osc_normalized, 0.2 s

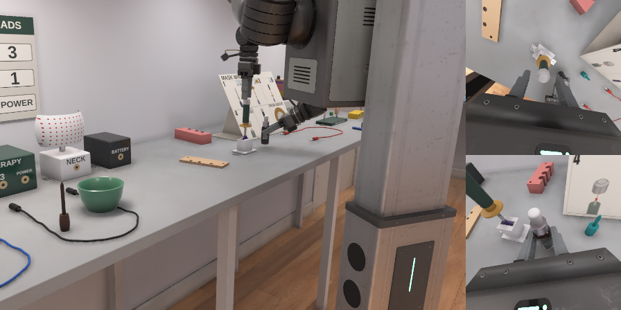R 667 -62 68, 49 70 -53, 82 -57 0, 29. L 631 46 214, 0 0 -100, 80 -61 0, 52. Base. Camera -790 690 403, 89 -38 -26, -38 -92 4

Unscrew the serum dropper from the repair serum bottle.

[-0.169, 0.107, 0.161, 0.000, 0.000, 0.060, 1.00, -0.055, 0.063, 0.156, 0.001, 0.002, 0.028, 0.06, 0.000, 0.000, 0.000]
